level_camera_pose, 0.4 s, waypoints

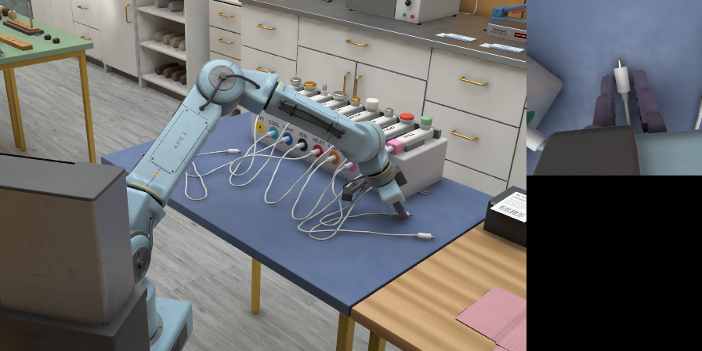R 326 687 1249, 53 85 2, 2 0 -100, 19. Camera 706, 1 44 90, 100 -2 0
R582672562553585502502500400019

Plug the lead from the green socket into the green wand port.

hold
